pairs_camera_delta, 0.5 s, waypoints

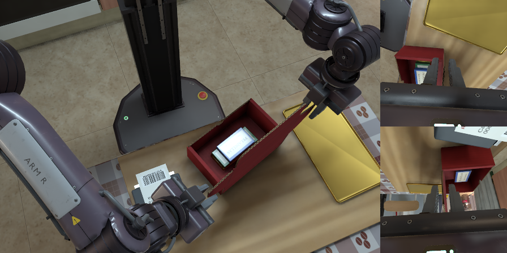R 35 143 672, 52 -9 85, -64 -70 32, 18. L 277 -40 748, -8 46 88, 63 71 -31, 18. Base. Camera 840, 0 -41 -91

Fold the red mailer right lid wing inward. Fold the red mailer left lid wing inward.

R: position x=+4 y=+0 z=+9 rotation rx=+0.3 ry=-0.5 rz=+0.3 grip=-7 | L: position x=-2 y=+4 z=+9 rotation rx=-0.3 ry=+0.8 rz=-0.4 grip=-7 | base forward=+0 left=+0 turn_left=+0.0
